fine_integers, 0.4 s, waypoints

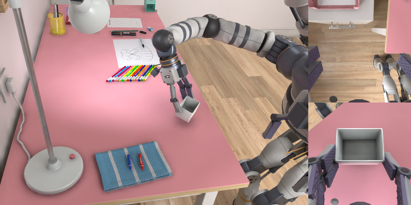R 463 -104 826, -34 29 -89, 64 77 1, 74. L 403 323 1007, 17 0 -98, 0 -100 0, 120. Camera 753 612 1413, -20 -76 -62, -98 19 8
46251,-10435,82587,-9208,-25352,-2262,7435,40349,32267,100737,31292,-59,2740,11999

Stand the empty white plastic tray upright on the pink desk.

44989,-11326,79926,-9533,-23280,-3268,6591,40348,32269,100737,31305,-56,2736,12000
